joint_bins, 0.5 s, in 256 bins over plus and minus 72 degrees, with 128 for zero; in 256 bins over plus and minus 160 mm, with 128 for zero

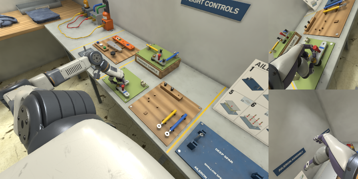R joints 32 54 23 137 28 -89 92, 478 -427 529, 94 20 -26, 29 -89 36, 96, tips 15 -12 123, 21 106 124, 4 106 125, -13 107 122, -28 104 102. L joints -39 58 35 100 93 -60 -52, 365 510 29, 0 0 -100, -82 57 -1, 4, tips 6 -33 107, 29 -59 108, 6 -45 70, -10 -42 62, -21 -41 56. Torso joints 766. Base. Head 49 50. Camera 101 58 605, 42 49 -77, 76 -65 0

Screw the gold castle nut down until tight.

128 128 128 128 128 128 128 255 128 128 128 128 128 128 128 128 128 128 128 128 128 128 128 128 128 128 128 128 128 128 19 138 128 127 119 128 127 128 128 128 128 128 128 128 128 128 128 128 128 128 128 128
